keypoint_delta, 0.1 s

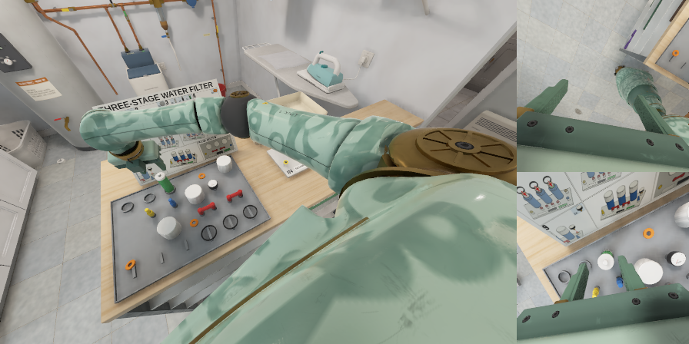R -340 434 349, -9 96 27, 97 2 26, 50. L -527 242 -196, 0 100 0, 73 0 69, 110. Base. Head -43 52. Camera 576, 0 79 61, 100 0 0

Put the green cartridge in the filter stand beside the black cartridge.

R503520500 E500500
